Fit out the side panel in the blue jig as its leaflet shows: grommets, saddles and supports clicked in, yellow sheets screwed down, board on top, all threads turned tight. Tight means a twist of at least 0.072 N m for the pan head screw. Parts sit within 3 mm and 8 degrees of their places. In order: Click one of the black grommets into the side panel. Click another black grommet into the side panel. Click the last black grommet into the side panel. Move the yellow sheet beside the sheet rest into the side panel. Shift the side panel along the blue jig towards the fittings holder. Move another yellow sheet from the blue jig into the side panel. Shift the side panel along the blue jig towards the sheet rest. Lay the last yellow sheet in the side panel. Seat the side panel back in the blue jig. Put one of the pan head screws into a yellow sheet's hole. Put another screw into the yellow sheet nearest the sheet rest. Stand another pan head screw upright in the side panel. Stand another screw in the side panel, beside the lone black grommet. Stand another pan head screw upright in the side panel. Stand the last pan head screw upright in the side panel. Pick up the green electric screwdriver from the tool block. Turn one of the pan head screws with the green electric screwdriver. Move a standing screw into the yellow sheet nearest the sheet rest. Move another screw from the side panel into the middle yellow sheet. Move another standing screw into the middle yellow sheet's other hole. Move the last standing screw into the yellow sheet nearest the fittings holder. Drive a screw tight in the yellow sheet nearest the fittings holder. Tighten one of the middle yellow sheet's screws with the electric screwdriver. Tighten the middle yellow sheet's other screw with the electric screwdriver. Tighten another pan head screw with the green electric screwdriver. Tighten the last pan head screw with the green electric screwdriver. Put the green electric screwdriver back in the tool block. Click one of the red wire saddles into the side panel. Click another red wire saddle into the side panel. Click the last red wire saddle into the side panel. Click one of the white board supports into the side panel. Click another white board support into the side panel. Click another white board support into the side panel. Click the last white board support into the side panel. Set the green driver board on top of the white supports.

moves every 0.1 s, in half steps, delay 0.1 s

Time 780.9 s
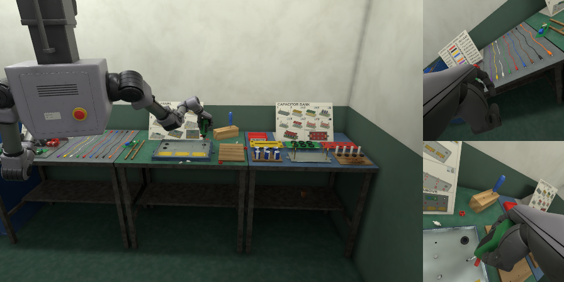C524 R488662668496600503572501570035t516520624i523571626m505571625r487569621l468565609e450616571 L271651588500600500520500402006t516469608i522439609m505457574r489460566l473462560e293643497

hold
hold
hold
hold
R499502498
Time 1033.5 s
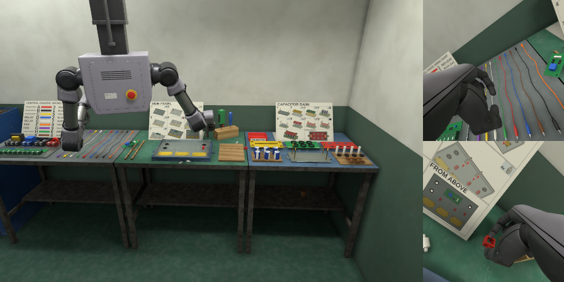C524 R494695716500600504505496600009t515530624i522563625m505545563r488542556l472540551e481633611 L297651658500600500520500402009t515470608i522437610m505456574r489460566l473462559e319643567

hold
R507490489499508502500
R520472470499522502500
R530464456500532500500
R533470453500536500500
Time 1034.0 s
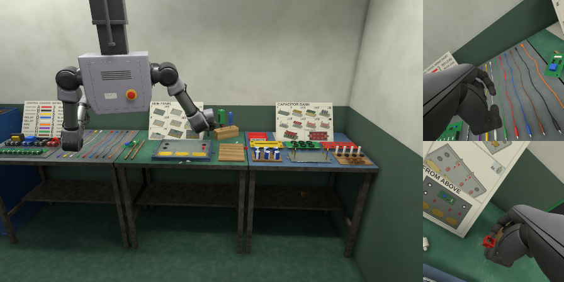C524 R497691712499600504516496599009t515530624i522563625m505545563r488542556l472540551e484633607 L297651658500600500520500402009t515470608i522437610m505456574r489460566l473462559e319643567

R531478454500536500500
R530484456500536500500
R531488454500536500500
R531490454498536499500
R533492455498536499500
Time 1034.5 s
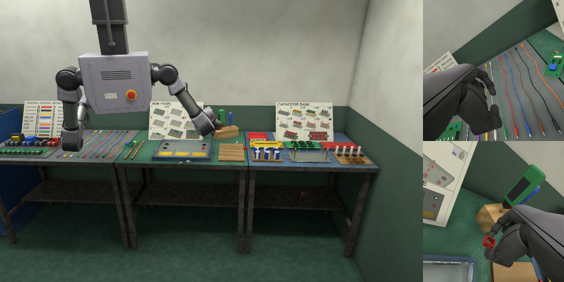C524 R506686699501600505549496587009t515530624i522563625m505545563r488542556l472540551e491633594 L297651658500600500520500402009t515470608i522437610m505456574r489460566l473462559e319643567

R532494457500536500500
R533496453500536500500
R531500454498534499500
R531502454498536499500
R530504456500536500500
